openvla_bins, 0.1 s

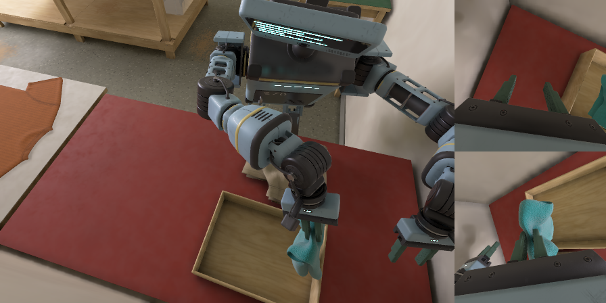R 203 195 554, 26 82 51, -87 -4 50, 13. L 463 274 606, -4 83 55, -99 -9 6, 57. Base. Camera 833, 0 -53 -85

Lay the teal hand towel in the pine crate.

130 131 130 127 128 128 17 128 128 128 128 128 128 131 128 128 128
